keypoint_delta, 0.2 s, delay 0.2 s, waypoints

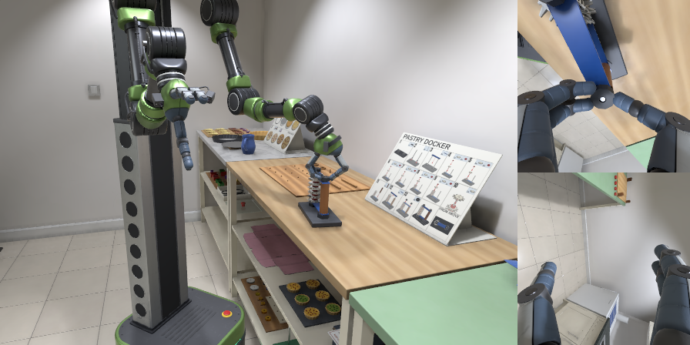R -125 108 674, 40 45 -79, 21 -89 -40, 126, tips 0 -75 146, 12 74 147, -12 74 147. L 220 334 1131, -1 100 0, 93 1 -36, 20, tips 0 19 129, 12 -17 131, -12 -19 130. Base. Camera 482, 0 26 96, 100 -1 0

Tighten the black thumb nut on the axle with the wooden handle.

R500500501499499499500499499i500500500m500500500 L485452507511500496492501503t500506500i500493500m500494500 B500500500
